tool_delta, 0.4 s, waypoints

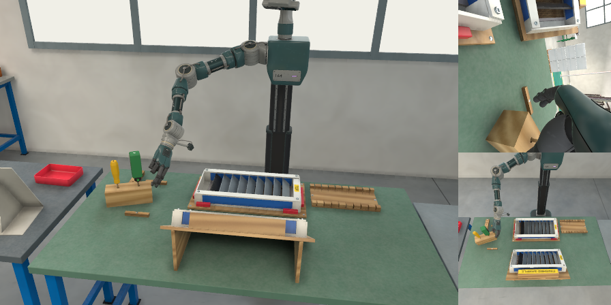R -313 825 1468, -56 82 -12, 21 0 -98, 96, tips 15 -9 124, 23 102 125, 6 102 125, -10 40 66, -22 39 59. Base. Camera 926, 0 43 90, 100 0 0

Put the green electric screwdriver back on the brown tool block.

R506503550500500500499t500500500i500499500m500500500r500500500l500500500 B500500500
